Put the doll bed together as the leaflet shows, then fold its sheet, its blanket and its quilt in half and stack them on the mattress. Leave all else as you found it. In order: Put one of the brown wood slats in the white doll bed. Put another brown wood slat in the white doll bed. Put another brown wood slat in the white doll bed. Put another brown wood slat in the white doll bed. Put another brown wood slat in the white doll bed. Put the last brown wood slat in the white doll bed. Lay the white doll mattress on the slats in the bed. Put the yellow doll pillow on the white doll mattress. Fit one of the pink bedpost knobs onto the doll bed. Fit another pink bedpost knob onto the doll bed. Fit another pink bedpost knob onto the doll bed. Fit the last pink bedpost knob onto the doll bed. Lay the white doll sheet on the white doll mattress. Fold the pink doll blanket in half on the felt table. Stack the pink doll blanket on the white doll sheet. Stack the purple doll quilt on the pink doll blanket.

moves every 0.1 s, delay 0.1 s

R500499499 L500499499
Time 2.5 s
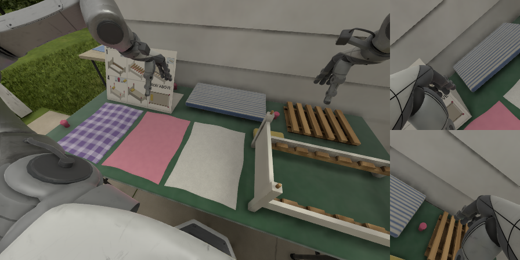C548 R602560349500600500542500591103t509490633i525612635m507613635r489613631e640529256 L465567367500600500458500409104t509510633i525388635m506387635r489387631e372531318 E525548

E490500
E465501
E432503
E400504
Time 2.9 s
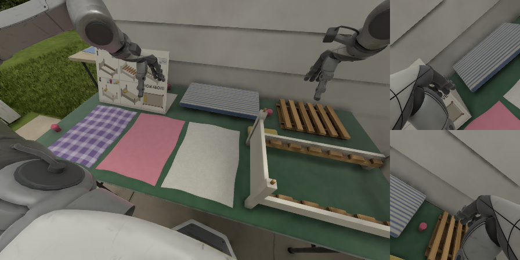C548 R596560354500600500538500592103t509490633i525612635m507613635r489613631e639528263 L459567365500600500462500407104t509510633i525388635m506387635r489387631e368531312 E522548

E381505
E377505
E392505
E421503
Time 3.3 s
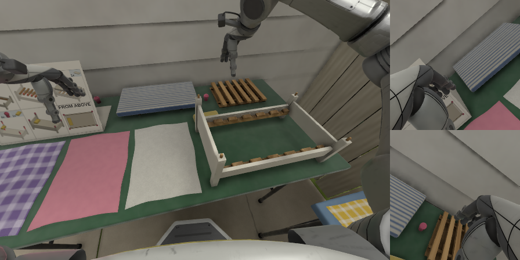C549 R520560387500600500486500599103t509490633i525612635m507613635r489613631e603528329 L396566327500600500514500401104t509510633i525388635m506387635r489387631e345530235 E492549

hold
hold
hold
hold
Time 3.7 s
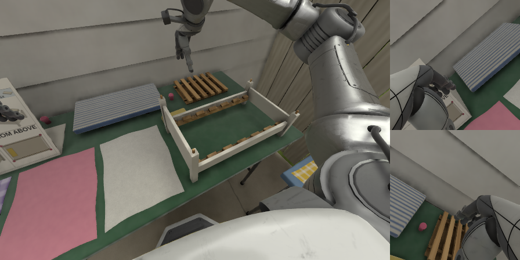C550 R487559388500600500466500594103t509490633i525612635m507613635r489613631e580528349 L378566303500600500534500406104t509510633i525388635m506387635r489387631e347530203 E480550

hold
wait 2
E506500
E524497
E553492
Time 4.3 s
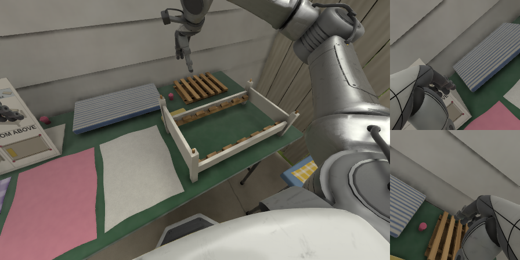C550 R489559388500600500467500594103t509490633i525612635m507613635r489613631e581528348 L379566305500600500533500406104t509510633i525388635m506387635r489387631e347530205 E481550

E585486
E615481
E637478
E649476
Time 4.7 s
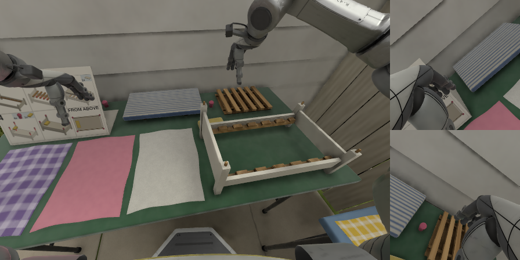C547 R536560383500600500496500600103t509490633i525612635m507613635r489613631e613529317 L406567336500600500504500400104t509510633i525388635m506387635r489387631e346531250 E498547

E651476
E642477
L500499498 E623480
E594485
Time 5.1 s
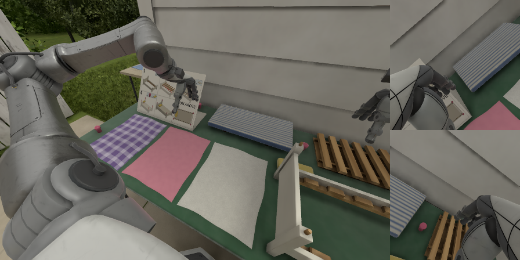C540 R628563318500600500563500577103t509490633i525612635m507613635r489613631e642531219 L499569369500600500437500422104t509510633i525388635m506387635r489387631e397533344 E539540

E560491
hold
hold
hold
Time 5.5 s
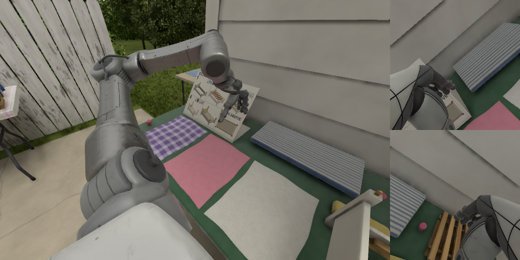C538 R647564281500600500581500558103t509490633i525612635m507613635r489613631e634532181 L536570363500600500419500442104t509510633i525388635m506387635r489387631e431534366 E555538

hold
hold
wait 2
B502494507
B507481522
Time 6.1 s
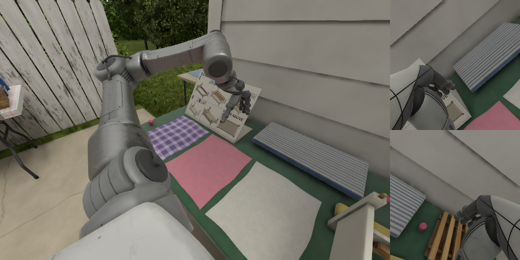C538 R647564280500600500582500557103t509490633i525612635m507613635r489613631e634532180 L537570363500600500418500442104t509510633i525388635m506387635r489387631e433534367 E555538

B513469536
B515464542
B513468537
B508480523
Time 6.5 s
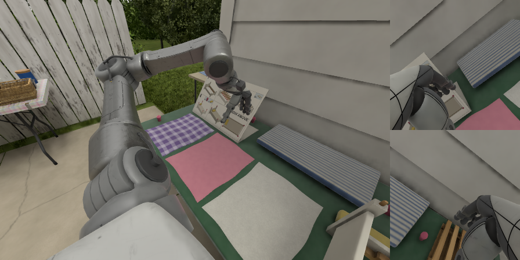C538 R648564279500600500582500557103t509490633i525612635m507613635r489613631e634532180 L538570363500600500418500443104t509510633i525388635m506387635r489387631e433535367 E555538

hold
hold
hold
hold
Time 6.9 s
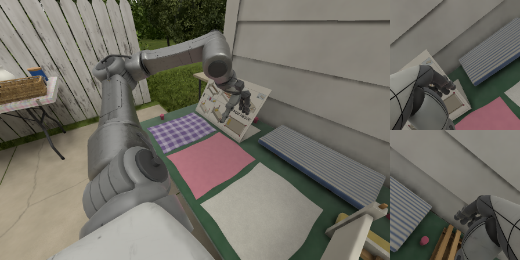C538 R647563280500600500582500557103t509490633i525612635m507613635r489613631e634532179 L537570363500600500418500442104t509510633i525388635m506387635r489387631e433534366 E555538

hold
hold
R499499498
hold
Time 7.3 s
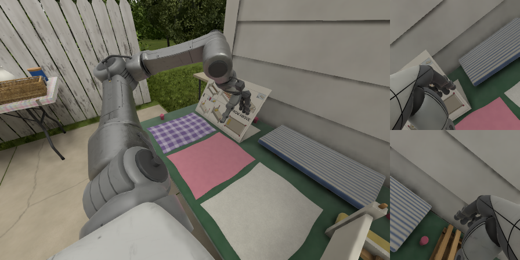C538 R647564280500600500582500557103t509490633i525612635m507613635r489613631e634532180 L537570363500600500418500442104t509510633i525388635m506387635r489387631e432534367 E555538

hold
hold
E493501
E472503
E442507
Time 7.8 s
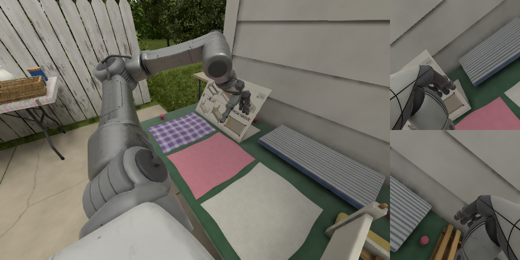C538 R647564280500600500582500558103t509490633i525612635m507613635r489613631e634532180 L537570363500600500418500442104t509510633i525388635m506387635r489387631e432534367 E555538

E409511
E381514
E362516
E354517
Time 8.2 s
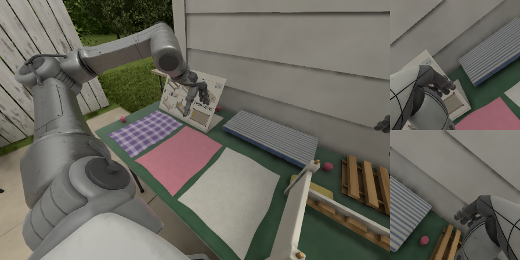C540 R628563318500600500564500577103t509490633i525612635m507613635r489613631e642532218 L500570369500600500436500423104t509510633i525388635m506387635r489387631e398534345 E540540

E359517
E376515
E403512
E438507
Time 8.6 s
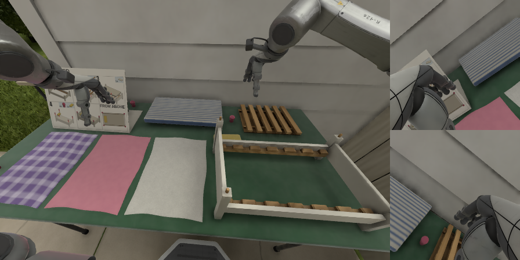C544 R543561381500600500501500600103t509490633i525612635m507613635r489613631e616530312 L411568339500600500499500400104t509510633i525388635m506387635r489387631e347532256 E500545

hold
hold
hold
hold
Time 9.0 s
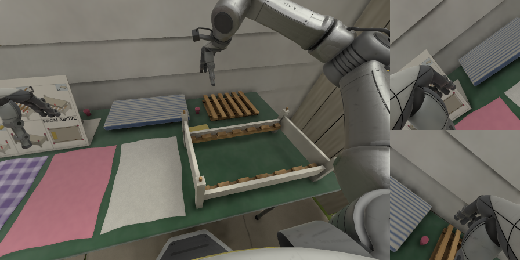C546 R510561387500600500480500598103t509490633i525612635m507613635r489613631e596529335 L390567319500600500521500402104t509510633i525388635m506387635r489387631e345531224 E488546

hold
hold
R506502502500503500500m500499500r500499500
R511505505500507500500t501504501i500496501m500496500r500496500
R516508507500510500500t501507501i500493501m500493500r500493500
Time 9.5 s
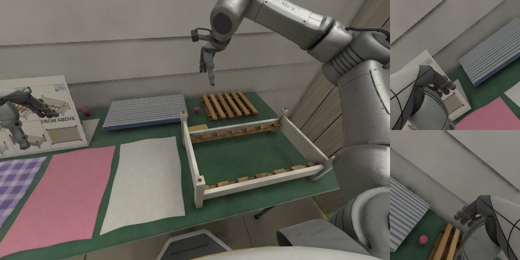C546 R511562388500600500482500598103t509490633i525612635m507612635r489612631e596529335 L389567318500600500521500402104t509510633i525388635m506387635r489387631e345531223 E488546

R519510509500512500500t502510500i500490500m500490500r500491500
R521511511500514500500t502510500i500490499m500490500r500490500
R523512512500515500500t502509500i500491499m500489500r500489500
R524512512501515500500t502509500i500491500m500490500r500489500
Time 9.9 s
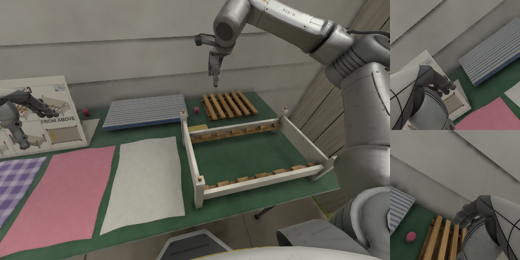C546 R517566392500600499499501600083t511501634i525600636m506601635r489602631e598530335 L389567318500600500521500402104t509510633i525388635m506387635r489387631e345531223 E488546

R523512511501515500500t502510500i500490500m500489500r500490500
R523512511500515500500t502511500i500490500m500489500r500490500
R523512512500515500500t502510500i500490500m500489500r500490500
R523512512500515499500t502510500i500490500m500490500r500489500
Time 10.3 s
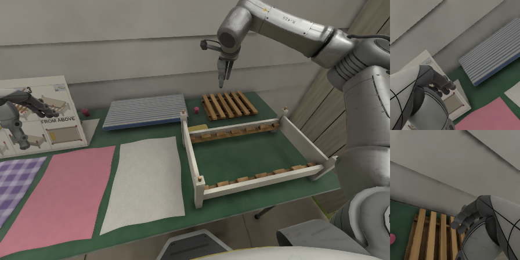C546 R529572398499600500525501597054t513515634i525586635m506586635r489587631e600532334 L389567318500600500521500402104t509510633i525388635m506387635r489387631e345531223 E488546

R522512512500515499500t501509500i500495500m500495500r500495500
R522512512501515500500t500502500i500495500m500495500r500495500
R523512511501515500500t500502500i500496500r500497500
R523512511500515499500t500502500i500498500m500499500
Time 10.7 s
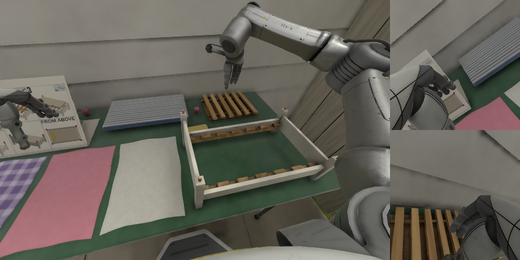C546 R538578404499600500546500589037t514523634i525577635m506577635r489578631e601534334 L389567318500600500521500402104t509510633i525388635m506387635r489387631e345531223 E488546

R523512512500515499500t501512498i500494499m500497499
R523513512501515500500t500501500i500499500m500499500
R522512512501514500500t500504500i500497500m500498500
R522512511500514499500t499496501i500502501m500501501
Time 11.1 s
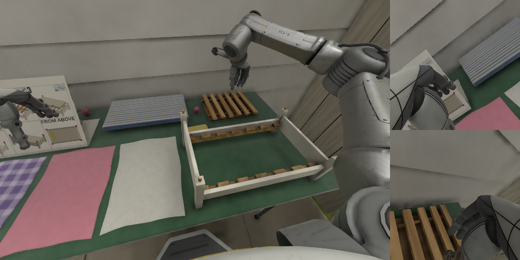C546 R547583409499600500563500577027t515530633i525573635m506574635r489576631e600536334 L389567318500600500521500402104t509510633i525388635m506387635r489387631e345531223 E488546

R523512511500515499500m500501500
R523512512501515500500i500502500
R522512512501515500500
R523512511500515500500t500499500
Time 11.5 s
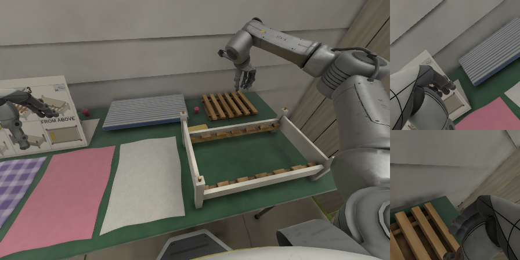C546 R557589414500600500579500561032t515527634i525575636m506575635r489576631e598539336 L389567318500600500521500402104t509510633i525388635m506387635r489387631e345531223 E488546

R523512512500515499500
R522512512501515499500
R521511511501515500500
R521511510501514500500
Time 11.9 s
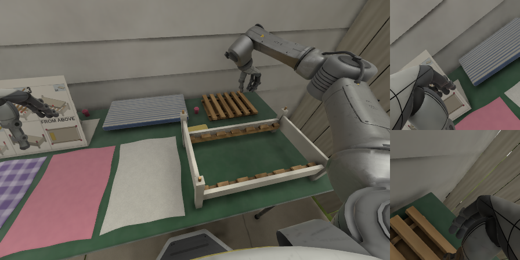C546 R568595421500600500592500539033t515526634i525575635m506575635r489576631e594541338 L389567318500600500521500402104t509510633i525388635m506387635r489387631e345531223 E488546

R519510509500512499500
R514507507500509499500
R509504504501506500500
R505501501501503500500
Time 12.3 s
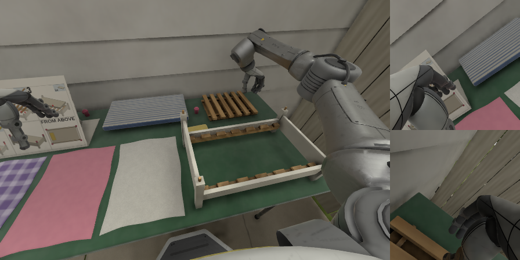C546 R574599424500600499597500524033t515526634i525575635m506575635r489576631e589544340 L389567318500600500521500402104t509510633i525388635m506387635r489387631e345531223 E488546

hold
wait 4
R501499499
R501498499
hold
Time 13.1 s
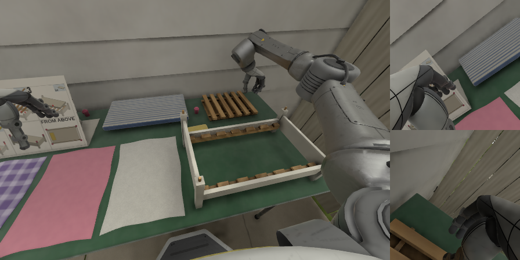C546 R576599425500600500598500521033t515526634i525575635m506575635r489576631e589544340 L389567318500600500521500402104t509510633i525388635m506387635r489387631e345531223 E488546

hold
hold
R501505500
R502511501
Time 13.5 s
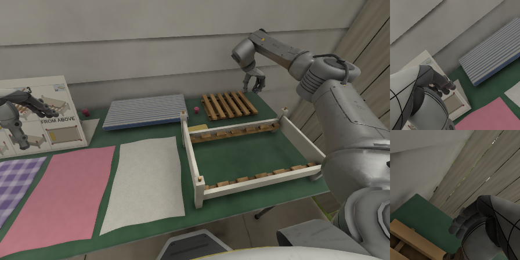C546 R576599425500600500598500521033t515526634i525575635m506575635r489576631e589544340 L389567318500600500521500402104t509510633i525388635m506387635r489387631e345531223 E488546

R502517503500501500500
R502520503
R502521502
R501519502
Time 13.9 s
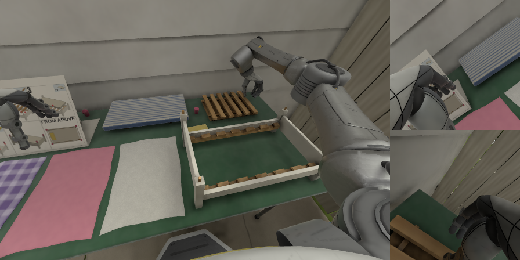C546 R576608426500600500598500520033t515526634i525575635m506575635r489576631e587547341 L389567318500600500521500402104t509510633i525388635m506387635r489387631e345531223 E488546

R501516501
R500515499
R500513498
R501511499
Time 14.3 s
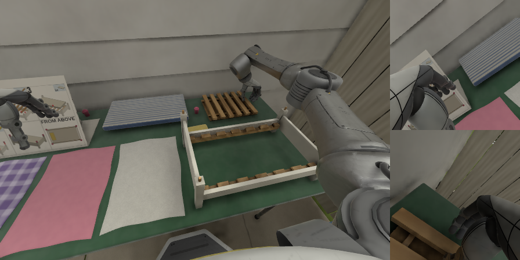C546 R577614427500600500598500520033t515526634i525575635m506575635r489576631e585551342 L389567318500600500521500402104t509510633i525388635m506387635r489387631e345531223 E488546

R501508499
R500505499
hold
hold
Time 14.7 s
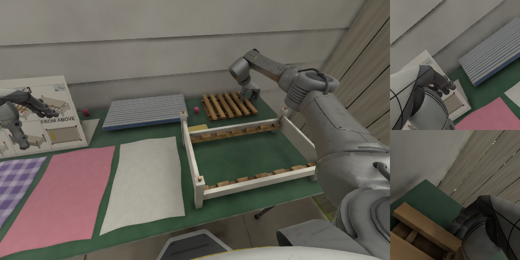C546 R576619427500600500598500520033t515526634i525575635m506575635r489576631e584554342 L389567318500600500521500402104t509510633i525388635m506387635r489387631e345531223 E488546

hold
Rt501504500i500497500m500497500r500496500
Rt501505500i500495500m500495500r500495500
Rt501505500i500495500m500495500r500495500
Rt501504500i500495500m500495500r500495500
Rt501504500i500495500m500495500r500495500
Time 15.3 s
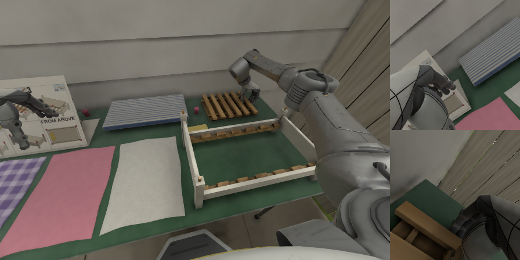C546 R576619427500600500598500520025t515530634i525571635m506572635r489572631e584554342 L389567318500600500521500402104t509510633i525388635m506387635r489387631e345531223 E488546

Rt500499500i500499500m500498500r500495500
Rt500506498i500497499r500496500
Rt501514496i499495498m500498499r500498499
Rt502519494i499492497m500497498r500497499
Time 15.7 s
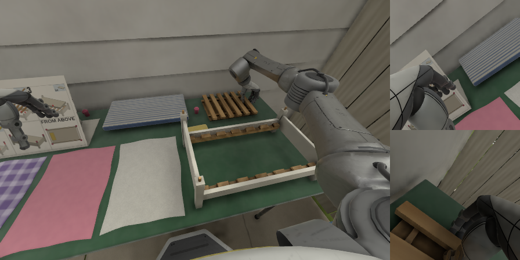C546 R576618427500600500598500520021t515530634i525568635m506568636r489567632e584554342 L389567318500600500521500402104t509510633i525388635m506387635r489387631e345531223 E488546

Rt501517495
Rt501517495i499490497m500495498r500497499
Rt501516495
Rt501516495
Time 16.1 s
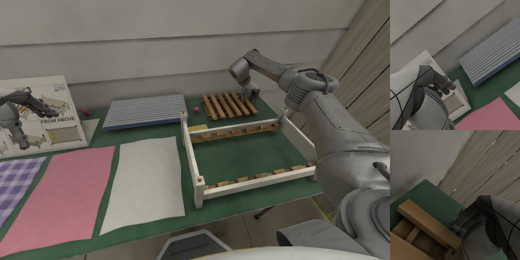C546 R576619427500600500598500520019t516533634i525568635m507568635r489567632e584554342 L389567318500600500521500402104t509510633i525388635m506387635r489387631e345531223 E488546

Rt501517495
Rt501517495
R501497498t501517495
R501493498t501517495
R500487498500501500500t501517495
R500482498t501517495
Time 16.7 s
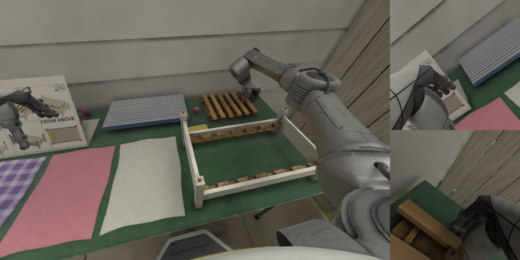C546 R577617427500600500598500520019t516533634i525568635m507568635r489567632e585553341 L389567318500600500521500402104t509510633i525388635m506387635r489387631e345531223 E488546

R499477495t501517495
R498473490t501517495e509492497
R497471484t501517495
R496470478t501517496m500496499
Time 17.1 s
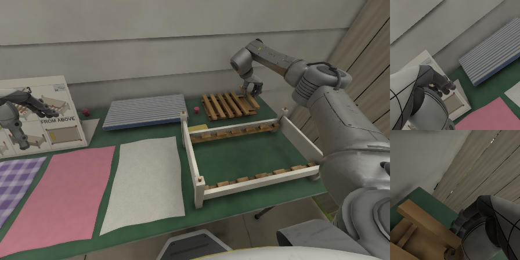C546 R576608425500600500598500520019t516532634i525568635m507568635r489567632e588549340 L389567318500600500521500402104t509510633i525388635m506387635r489387631e345531223 E488546

R494472473t501517496
R493477469t501517495
R492484465499499500500t501517494e518485490
R492491461t501517494e518482489
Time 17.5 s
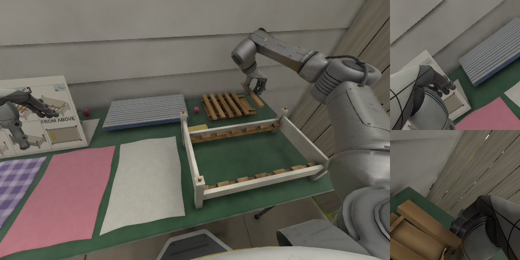C546 R573596412500600501598499520019t516533634i525568635m507568635r489567632e597543336 L389567318500600500521500402104t509510633i525388635m506387635r489387631e345531223 E488546

R491496458t501516495e515478489
R491499457499499501500t501516495e513476489
R491499457t501516495e510474489
R491499457498499501500t501516495e507474490
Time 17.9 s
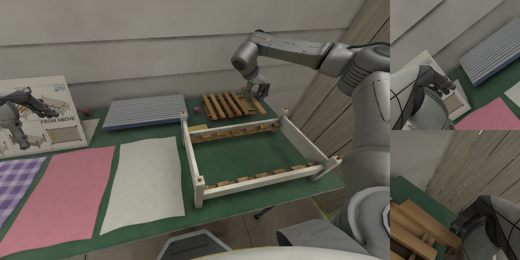C546 R569595394500600502598499522019t516533634i525568635m507568635r489567632e606534331 L389567318500600500521500402104t509510633i525388635m506387635r489387631e345531223 E488546

R491499457t501516495e506480491
R490499457t501516495e505483492
R491500457498499500500t501516495e503484493
R490500457t501516495e502485494
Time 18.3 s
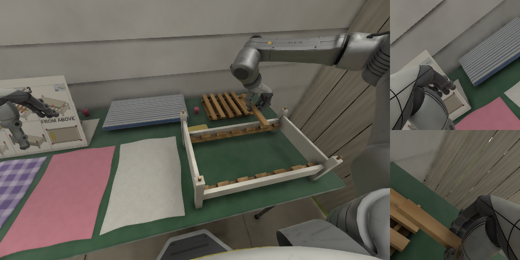C546 R565595378500600502597500522019t516533634i525568635m507568635r489567632e610524326 L389567318500600500521500402104t509510633i525388635m506387635r489387631e345531223 E488546

R490499457t501516495e501486495
R491499457t501516495e500489496
R491500458499499500500t501516495e498488497
R492501459t501516495e496489499
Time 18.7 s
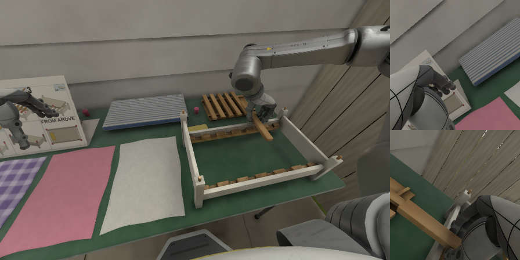C546 R561594360500600501597500524019t516533634i525568635m507568635r489567632e611518323 L389567318500600500521500402104t509510633i525388635m506387635r489387631e345532223 E488546

R494502460t501516495
R496504463t501516495
R498506467t501516495
R499507470t501516495i499491497e497499502
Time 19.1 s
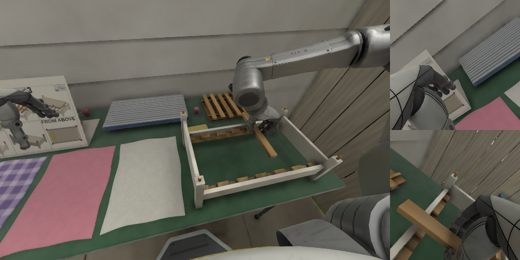C546 R558596341500600501597499525019t516533634i525568635m507568635r489567632e610515322 L389568318500600500521500402104t509510633i525388635m506387635r489387631e345532224 E488546

R500506475t501516495e495496502
R500503482t501516495e496493501
R500501490t501516495i499491498e496495501
R500500496t500516495
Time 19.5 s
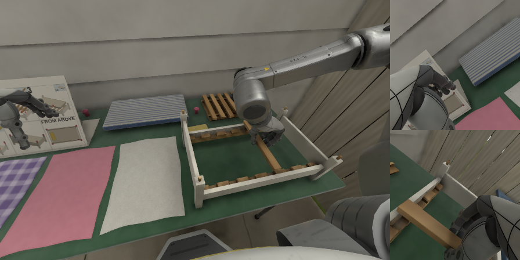C546 R558598332500600501597500525019t516533634i525568635m507568635r489567632e609514323 L389567318500600500521500402104t509510633i525388635m506387635r489387631e345532224 E488546

Rt500516495
R501500499t500516495
Rt500516495
Rt500516495
R500500499t500516495
R500502499500499501500t500516495
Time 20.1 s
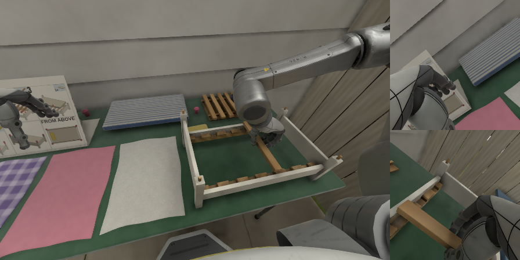C546 R558598331500600500597500524019t516533634i525568636m507568635r489567632e608513323 L389567318500600500521500402104t509510633i525388635m506387635r489387631e345532224 E488546

R499505498t500516495
R499507497501499500500t500516495
R500509498501499500500t500516495
R500509498t500516495
